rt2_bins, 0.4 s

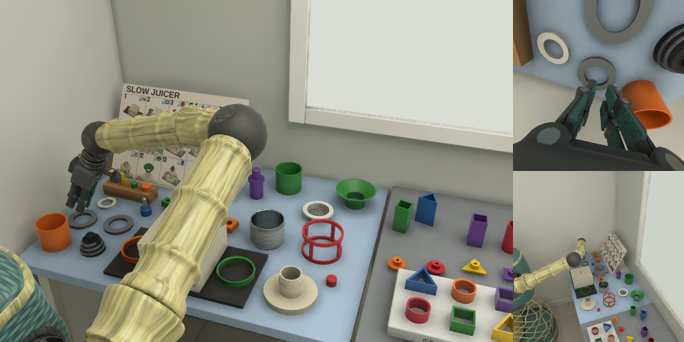R 703 274 75, -4 43 -90, -100 -7 1, 19. Base. Camera -293 -594 926, 80 28 -53, 32 -95 -1

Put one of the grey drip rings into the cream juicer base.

0 132 135 115 133 127 145 213 128 128 128
